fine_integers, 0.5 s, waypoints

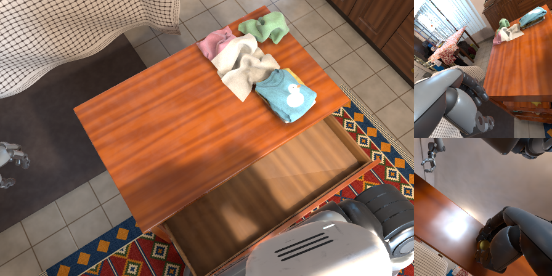R 107 -225 679, 96 7 -27, 27 3 96, 12, tips 15 33 122, 25 60 124, 6 63 125, -13 57 121. L 555 363 1067, 1 0 -100, -62 78 -1, 29, tips 16 -24 123, 26 -69 124, 6 -70 125, -15 -70 121. Base. Camera 143 74 1834, 32 -17 -93, -50 -87 -1
10660,-22481,67907,13595,14727,11038,1248,1504,3257,12210,2472,6039,12417,560,6271,12500,-1347,5695,12060,55464,36329,106704,-10345,29527,-30,2949,1631,-2387,12330,2557,-6945,12448,560,-7025,12465,-1468,-7048,12128,0,0,0

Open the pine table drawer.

10397,-22395,68028,13531,14811,11131,1489,1494,3124,12221,2468,6145,12424,560,6376,12502,-1398,5757,12062,55420,36376,106698,-10345,29528,-43,2974,1642,-2394,12334,2541,-6868,12443,560,-6994,12460,-1452,-6969,12121,2,-2,1
